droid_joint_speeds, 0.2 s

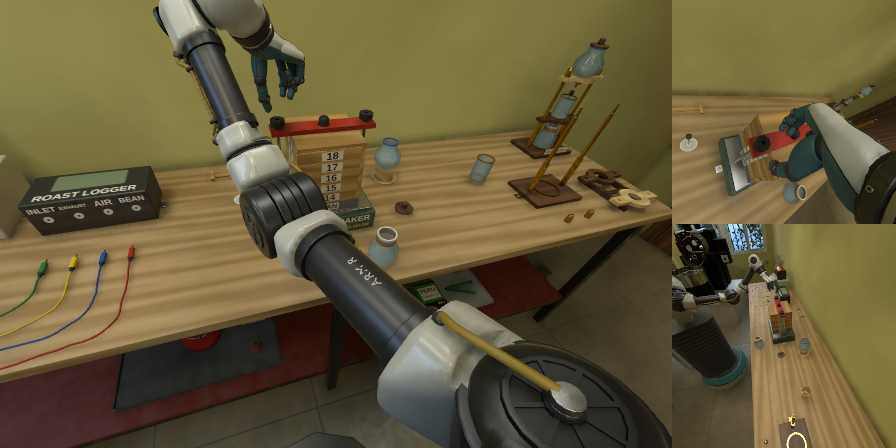R joints 79 7 59 -36 -107 44, 630 -396 352, 4 -6 -100, 36 -93 8, 49, tips 15 15 124, 24 79 125, 6 79 125, -10 40 66, -21 39 60. Torso joints 279. Base. Head -42 40. Camera 100 -60 602, 51 -51 -69, -67 -74 6

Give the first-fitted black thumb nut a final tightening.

[-0.29, 0.00, 0.81, 0.11, -0.10, -0.62, 0.49, 0.000, 0.000, 0.000, 0.000, 0.000, 0.000, 0.000, 0.000, 0.000, 0.000, 0.000, 0.000, 0.000, 0.000, 0.000, 0.000, 0.000, 0.000, 0.00, 0.00, 0.00]
